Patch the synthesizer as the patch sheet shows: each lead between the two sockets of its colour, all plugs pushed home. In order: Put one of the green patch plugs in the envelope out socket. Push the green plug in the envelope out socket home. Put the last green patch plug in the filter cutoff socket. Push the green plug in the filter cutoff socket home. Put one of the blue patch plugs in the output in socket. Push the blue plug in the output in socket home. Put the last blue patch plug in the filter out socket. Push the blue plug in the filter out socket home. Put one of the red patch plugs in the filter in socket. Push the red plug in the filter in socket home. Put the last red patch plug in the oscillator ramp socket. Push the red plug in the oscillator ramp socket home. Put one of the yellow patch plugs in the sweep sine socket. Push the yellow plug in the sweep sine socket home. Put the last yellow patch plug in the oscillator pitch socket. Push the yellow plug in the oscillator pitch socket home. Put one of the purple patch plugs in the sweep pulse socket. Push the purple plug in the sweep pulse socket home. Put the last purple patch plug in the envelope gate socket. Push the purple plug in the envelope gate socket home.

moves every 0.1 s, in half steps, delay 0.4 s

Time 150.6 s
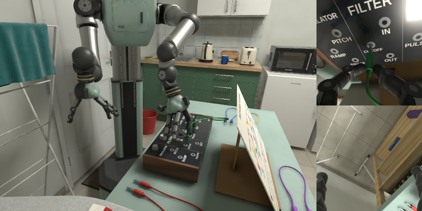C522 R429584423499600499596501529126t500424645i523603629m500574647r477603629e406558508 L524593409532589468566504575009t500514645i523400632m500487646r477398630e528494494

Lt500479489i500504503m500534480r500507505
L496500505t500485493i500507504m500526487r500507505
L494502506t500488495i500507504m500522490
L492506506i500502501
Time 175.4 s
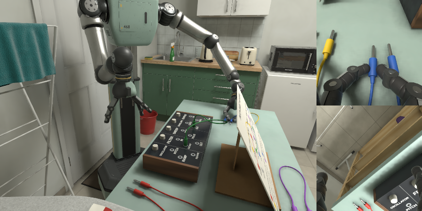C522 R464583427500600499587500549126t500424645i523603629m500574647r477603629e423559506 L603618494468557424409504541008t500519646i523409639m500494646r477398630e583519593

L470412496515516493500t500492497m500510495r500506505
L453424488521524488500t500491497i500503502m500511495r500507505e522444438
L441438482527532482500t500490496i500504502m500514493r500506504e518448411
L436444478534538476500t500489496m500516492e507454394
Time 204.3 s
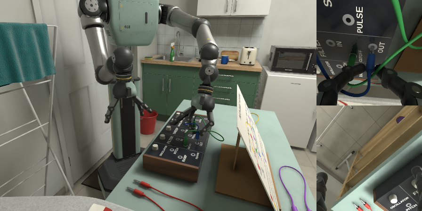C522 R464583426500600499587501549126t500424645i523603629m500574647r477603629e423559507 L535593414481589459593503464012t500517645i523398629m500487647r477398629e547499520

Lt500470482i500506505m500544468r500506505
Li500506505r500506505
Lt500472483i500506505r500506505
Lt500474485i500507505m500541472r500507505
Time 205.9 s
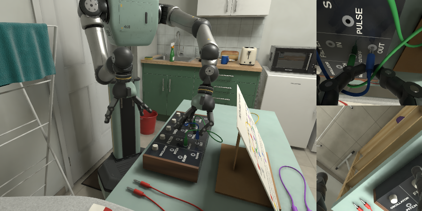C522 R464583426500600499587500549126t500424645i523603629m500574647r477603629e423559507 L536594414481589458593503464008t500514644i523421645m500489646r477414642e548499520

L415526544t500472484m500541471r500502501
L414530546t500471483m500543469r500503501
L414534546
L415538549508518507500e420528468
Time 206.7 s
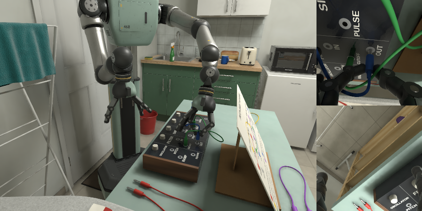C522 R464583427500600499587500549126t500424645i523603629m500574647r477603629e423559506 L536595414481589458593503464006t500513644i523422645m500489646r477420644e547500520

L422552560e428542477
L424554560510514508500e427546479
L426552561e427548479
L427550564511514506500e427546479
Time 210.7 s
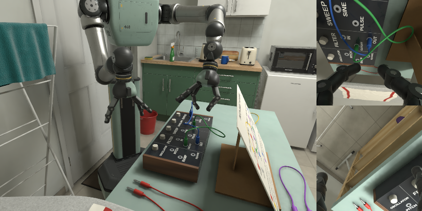C522 R464583427500600499587500549126t500424645i523603629m500574647r477603629e423559506 L542570426482589457594502465025t500522645i523398629m500479647r477397629e567481533

hold
hold
R480518540t500502500m500499500e479502493 L508492545506496502500
R462536574498500499500t500505500m500495500e458520530 L530478578511490504500
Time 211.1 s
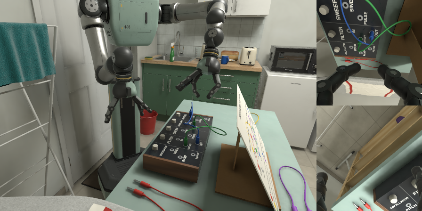C522 R464583427500600499587501549126t500424645i523603629m500574647r477603629e423559506 L541560428481589458593502464025t500522645i523398629m500479647r477397629e569474535

R451546593t500508500m500492500e459524556 L541470597515488505500
R448550602499500497500t500510500m500490500e461520569 L542468606516490508500
R444556607499500497500t500510500m500490500e458516579 L544470611518490508500
R444556606498500499500t500509500m500489500e455508580 L544470611518488508500
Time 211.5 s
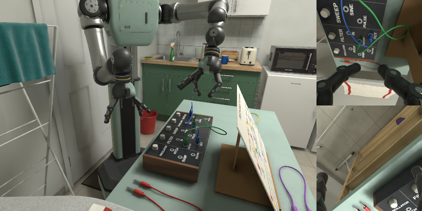C522 R461586431500600499587500549126t500426645i523603629m500573647r477603629e420561509 L544559432482590460594504468025t500522645i523398629m500479647r477397629e571473537

R444556606498500499500t500507499m500489499e455500582 L549470610514488507500
R442556605499500497500t500506499m500489499e455492582 L554470608509488505500
R441558604499500497500t500506500m500489500e455484580 L558474607499486502500
R439560602498500499500t500507500m500489500e455476573 L561476606488486498500
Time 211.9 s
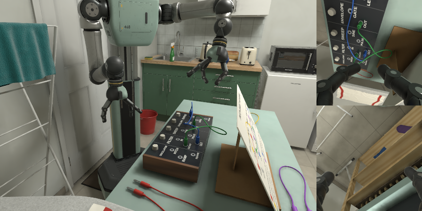C522 R450596453501600497587500549106t500437646i523603629m500561647r477603629e406567531 L556551454481593468597512478025t500522645i523398629m500479647r477397629e581469553

R435568596496500501500t500508500m500489500 L563476606481486493500
R433572589t500509500m500488500 L559476605480488491500
R429576583496500499500t500509500m500488500 L559476605480488491500
R430576579494500498500t500509500m500488500 L558476603480488491500
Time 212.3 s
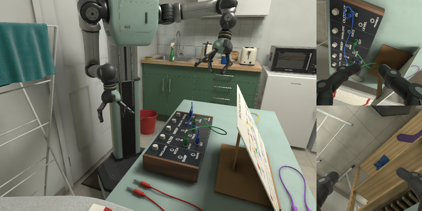C522 R438608475502600496587500549087t500443645i523603629m500548646r477603629e391563557 L568545477482593467598514488025t500522645i523398629m500479647r477397629e589467575

R429578581494500500500t500509500m500488500 L558476603480488491500
R428578581494500500500t500509500m500488500e472470526 L559476603480488491500
R430576579494500500500t500509500m500495500e485474524 L544482581484490492500
R432574580t500510500m500495500 L519490538
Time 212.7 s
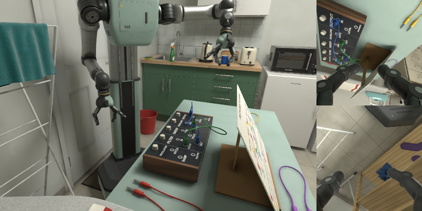C522 R423623493502600493587502549064t500452645i523603629m500534647r477603629e378551579 L582539499492587451600506496025t500522645i523398629m500479647r477397629e590473610

R430576579496498501500t500511500m500497500
R429578577494500500500t500512500
R445560561m500499500e496496501 L496502499
R472528533t500508498i500499501m500487496r500499501e506510496 L496500505
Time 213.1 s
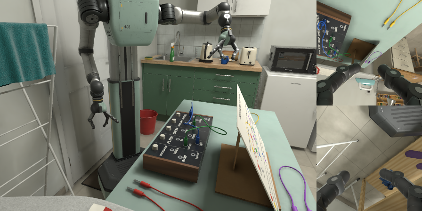C522 R408640511502599489587504549044t500462645i523603629m500523647r477603629e371539591 L594534518502580440600500503025t500522645i523398629m500479647r477397629e580482638

Rt500502499i500500499m500499500r500500499
Rt500504500m500502501
Rm500506502
R498504499i500504496r500504496
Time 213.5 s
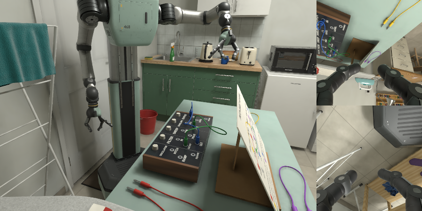C522 R396653524502599486587505549030t500473645i523603629m500521646r477603629e367532595 L594535517502580440600500503025t500522645i523398629m500479647r477397629e579482639

Ri500504496r500504496
R496506501i500504496r500504496
Ri500504496r500504496
R497506501i500504496r500504496
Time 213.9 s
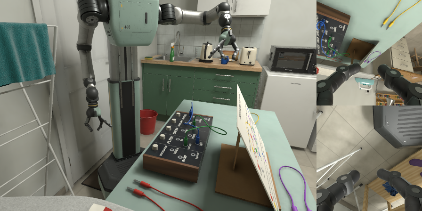C522 R396653525502599486587505549025t500477645i523599632m500520647r477599632e367532596 L594535517502580440600500503025t500522645i523398629m500479647r477397629e579482639

Ri500504496r500504496
hold
hold
B501500497
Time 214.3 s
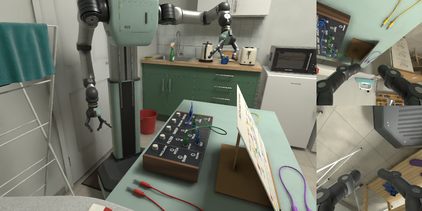C522 R395653525502599486587505549024t500478645i523599632m500520647r477599632e367532596 L594535517502580440600500503025t500522645i523398629m500479647r477397629e579482639

B502500490
Ri500504496r500504496 B504500482
B506500474
B508500466
Ri500504496r500504496 B510500459
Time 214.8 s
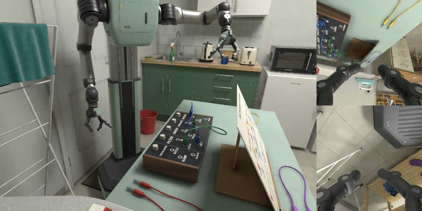C522 R395654525502599486587505548024t500478645i523599632m500520647r477599632e367532596 L594535516502580440600500503025t500522645i523398629m500479647r477397629e579482639

B511500454
B512500448
Ri500504496r500504496 B513500440
B515499434
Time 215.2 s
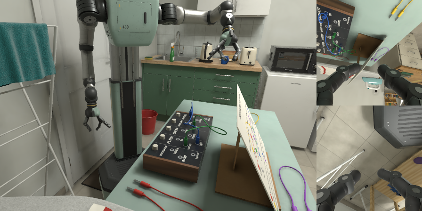C522 R392654527501599485591505540024t500478645i523599633m500520647r477599633e370532599 L589535501496580440600500494025t500522645i523398629m500479647r477397629e585482626

B517498429
B518499426
Ri500504496r500504496 B518499423
B518499421
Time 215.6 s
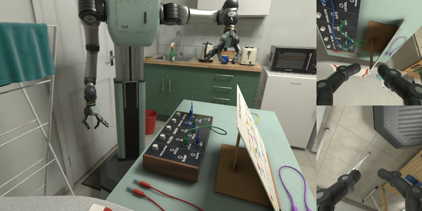C522 R387653532498599485597506525024t500478645i523598633m500520647r477598633e376534605 L577535474486580441597500477025t500522645i523398629m500479647r477397629e594481595

B519500420
B520500417
Ri500504496r500504496 B520499417
B520499417
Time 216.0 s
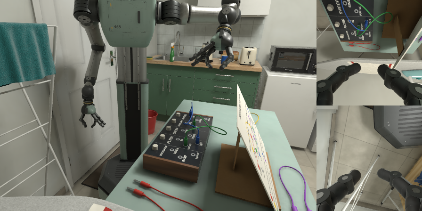C522 R380654539495599487600505502024t500478645i523598633m500520647r477598633e386534613 L552535439474580446590500456025t500522645i523398629m500479647r477397629e596481554

B519499418
B518499420
Ri500504496r500504496 B518499422
B517499428
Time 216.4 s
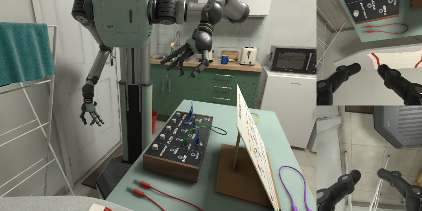C522 R376654548492599488597505477024t500478645i523598633m500520647r477598633e399534619 L517535409461580455576500435025t500522645i523398629m500479647r477397629e589480510

B516499431
B515499434
Ri500504496r500504496 B514500440
B513500446
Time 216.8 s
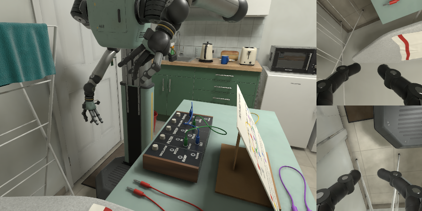C522 R374654559489599490589505455024t500478645i523598634m500520647r477598634e413534621 L478535390451580465558500419025t500522645i523398629m500479647r477397629e571481469

B511500453
B509500459
Ri500504497r500504497 B508500466
B506500474
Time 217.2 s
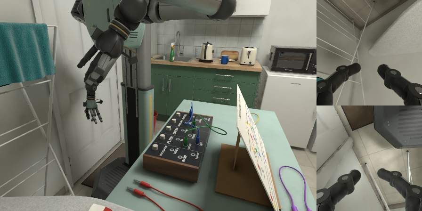C522 R374654567488599493579505439024t500478645i523597634m500520647r477597634e425534621 L443535381446580475542500409025t500522645i523398629m500479647r477397629e550481441

B504500482
Ri500504496r500504496 B503500489
hold
Ri500504497r500504497
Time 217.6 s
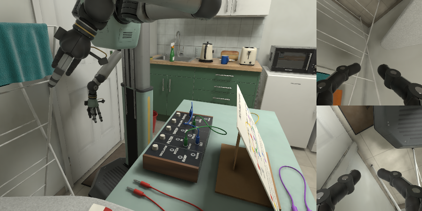C522 R374654572487599494571505430024t500478645i523598633m500520647r477598633e432534619 L422535379443580481531500405025t500522645i523398629m500479647r477397629e533481425

hold
hold
Ri500501499r500501499
hold
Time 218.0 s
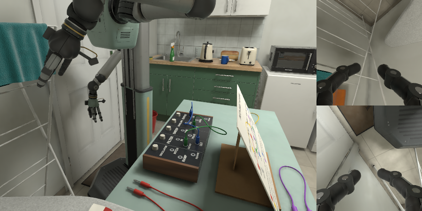C522 R375654573487599495569505428024t500478645i523599632m500520647r477599632e434534618 L417535379443580483528500404025t500522645i523398629m500479647r477397629e528481421

hold
R501506503 L501502504
R501516503e503520492 L502514505e494514494
R499534504e503538492 L501532504e492532493
R497546503e501550492 L501544504e492542493
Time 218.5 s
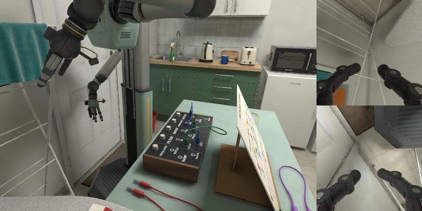C522 R375654573487599495569505428024t500478645i523602629m500520647r477603629e434534618 L417535379443580483528500404025t500522645i523398629m500479647r477397629e528481421

R497548503e499550491 L499542504e492540493
R499542504e503544492 L498536506e492538493
R499528504e504532495 L498524506e492526493
L500508506
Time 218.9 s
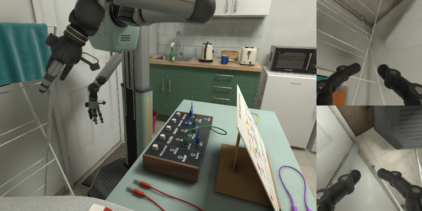C522 R375659573487599495569505428024t500478645i523602629m500520647r477602629e434537618 L418540379443580483528500404025t500522645i523398629m500479647r477397629e528484421

hold
hold
R499504502
hold
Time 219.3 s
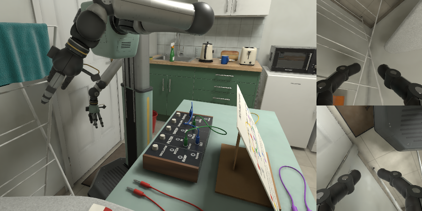C522 R375665573487599495569505428024t500478645i523602629m500520647r477602629e434546618 L417547379443580483528500404025t500522645i523398629m500479647r477397629e528492421

L501502504
L506508502506494500500
L514520496517484500500
L526534492530474500500
L538548488542464500500
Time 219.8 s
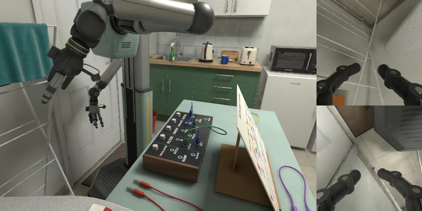C522 R375665573487599495569505428024t500478645i523602629m500520647r477602629e434546618 L417546379443580483528500404025t500522645i523398629m500479647r477397629e528492421

L552562484556452498500
L565568482563442496500
L578574483567434496500
L593576483572426493500
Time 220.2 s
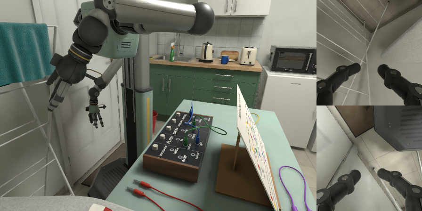C522 R375665573487599494569505428024t500478645i523602629m500520647r477602629e434546618 L422552377445583489542516411025t500522645i523398629m500479647r477397629e528493421

L603574485573420491500
L610568489572416489500
L615560491568416486500
L619552493567418485500e479494480
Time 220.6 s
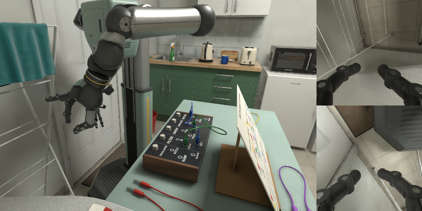C522 R375665573487599495569505428024t500478645i523602629m500520647r477602629e434546618 L437568373448585506575549455025t500522645i523398629m500479647r477397629e530493422

L614542495560422487500e476496479
L608534499555426487500e476502477
L597520500544436488500e479504476
L582514503536448489500
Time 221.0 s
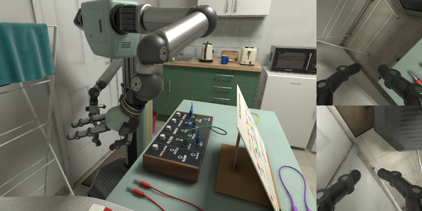C522 R375665573487599495569505428024t500478645i523602629m500520647r477602629e434546618 L462582369447582518582546534025t500522645i523398629m500479647r477397629e531494424

L562508505528460493500
L542504506519472494500
L521502505510486497500
L506500506503496499500
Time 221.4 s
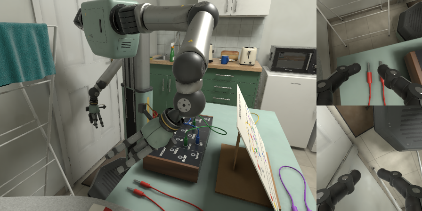C522 R375665573487599495569505428024t500478645i523602629m500520647r477602629e434546618 L484589368443579521554517583025t500522645i523398629m500479647r477397629e532492425

hold
hold
L498500506
hold
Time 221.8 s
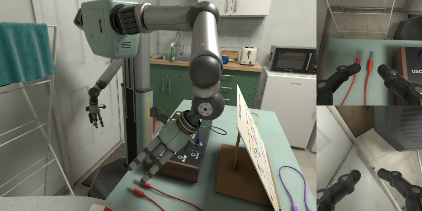C522 R375665573487599495569505428024t500478645i523602629m500520647r477602629e434546618 L492589368441578520538505592025t500522645i523398629m500479647r477397629e533491426

L497512508502502501500
L493544508504506506500
L489574509509510510500
L489588509511510510500
L489584509509508510500
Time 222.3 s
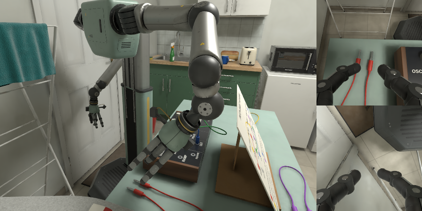C522 R375665573487599495569505428024t500478645i523602629m500520647r477602629e434546618 L492589368442579520539505592025t500522645i523398629m500479647r477397629e533491426

L494570513506506506500
L497552514
L499540510500500500500
L499532510
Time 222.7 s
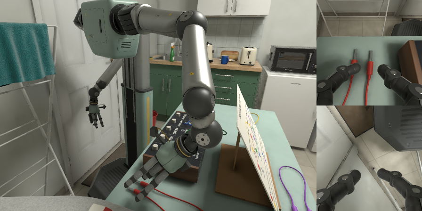C522 R375665573487599495569505428024t500478645i523602629m500520647r477602629e434546618 L490606368438573530545501589025t500522645i523398629m500479647r477397629e522499416

L497524508
L499516508
L499512508r500499499
hold
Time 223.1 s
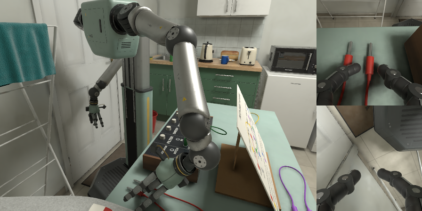C522 R375665573487599494569505428024t500478645i523602629m500520647r477602629e434546618 L489617369437570534547500588025t500522645i523398629m500479647r477397629e514509412

Lm500496501r500499499
Lr500499499
Lt500499500m500500501r500501501
L497512508t500496501m500503501
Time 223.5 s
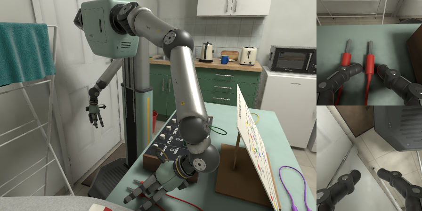C522 R375666573487599494569505428024t500478645i523602629m500520647r477602629e434546618 L489618369437570534547500588022t500521644i523398629m500482646r477397628e512513412

L497514508
Lm500504500
Lt500495500m500505500
L496514505t500495500m500505500
Lm500505500
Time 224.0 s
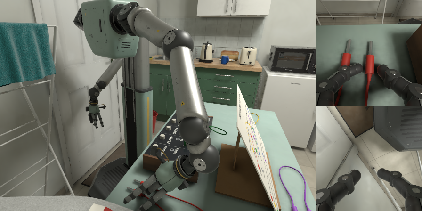C522 R375666573487599494569505428024t500478645i523602629m500520647r477602629e434546618 L489618369437570534547500588021t500521644i523398629m500483646r477396628e512513412

Lt500494500m500505500
Lm500505500
Lm500505500
Lt500497499m500502499
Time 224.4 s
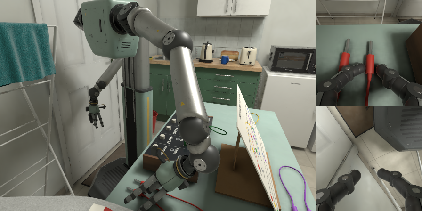C522 R375666573487599494569505428024t500478645i523602629m500520647r477602629e434546618 L490618369437570534547499588015t500520645i523398629m500487647r477396628e512513412

Lt500494498i500501501m500507497r500503502
Lt500490496i500505504m500511494r500506505
Lt500488496i500506505m500514493r500507506
Li500506505r500506505
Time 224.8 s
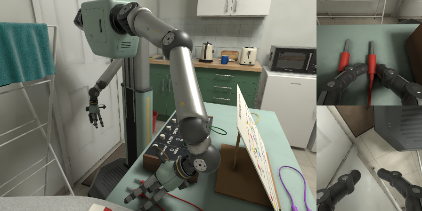C522 R375666573487599494569505428024t500478645i523602629m500520647r477602629e434546618 L490618369437570534547499588011t500519646i523398629m500491647r477396628e512513412

Li500506505
Li500507505m500511495r500506505
Li500507505
L496510505t500486495i500507504m500514493
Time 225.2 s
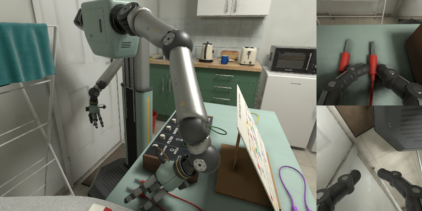C522 R375666573487599494569505428024t500478645i523602629m500520647r477602629e434546618 L490618369437570534547499588008t500520645i523401632m500494646r477396628e512513412

L496500505i500507504m500515493
L496484505i500507504r500506505
L497456509496498499500i500507504m500515492r500506505
L497434520495498496500t500488496i500507504r500506505
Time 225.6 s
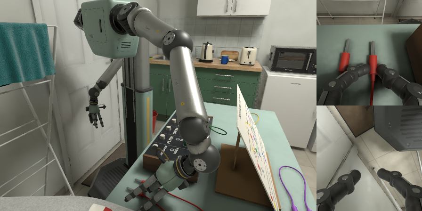C522 R375665573487599494569505428024t500478645i523602629m500520647r477602629e434546618 L490618369437570534547500588008t500520645i523409638m500494646r477397628e512513412

L498426535487500494500t500489497m500514493r500506505
L496422543482500492500t500494499m500507497r500507505
L502426549475496491500t500493498i500501500m500509496r500507504
L506426551468494495500t500494498i500499499m500508496r500507504e568432579
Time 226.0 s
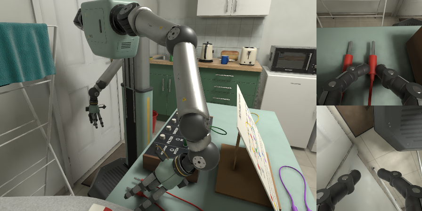C522 R375665572487599495569506428024t500478645i523602629m500520647r477602629e434546618 L489614368438571533547501588007t500518645i523417642m500494646r477402632e516507413

L512424551461494501500t500493497i500499499m500510495r500507504
L519424549458490506500t500491497i500500499m500512494r500506504
L515446537468492508500t500490496i500501500m500514493r500506503
L505478517486496504500i500501501r500507503
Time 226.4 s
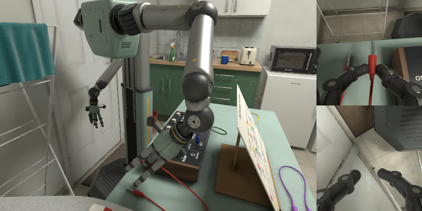C522 R375665573487599495569505428024t500478645i523602629m500520647r477602629e434546618 L489598375442579521546510588008t500518645i523421645m500493646r477409638e534489427

Lt500494498i500501501m500509496r500506503
Lt500495498i500499500m500508496r500502501
Li500498499r500499500
L502498507i500497499r500497499
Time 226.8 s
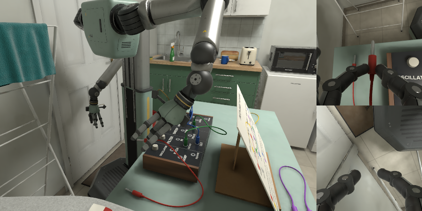C522 R375665573487599494569505428024t500478645i523602629m500520647r477602629e434546618 L492583384440580495540535585007t500518645i523422644m500493646r477416642e548475453

Li500497499
L497496508
L494494504
hold
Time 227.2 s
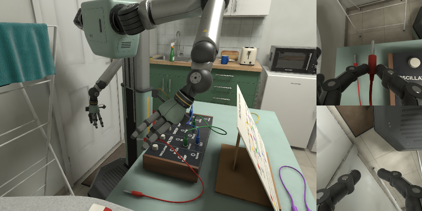C522 R375665573487599495569505428024t500478645i523602629m500520647r477602629e434546618 L492583383440580494540536585008t500518645i523421645m500493646r477421644e548475453

hold
L500500506
hold
hold
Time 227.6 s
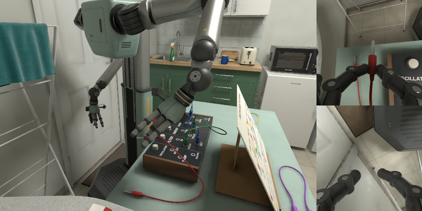C522 R375665573487599495569505428024t500478645i523602629m500520647r477602629e434546618 L491582384440580494539536584008t500518645i523418644m500493646r477418643e548474454

hold
L497500503
L495500502500502500500 B500500501
L493500502 B500500503
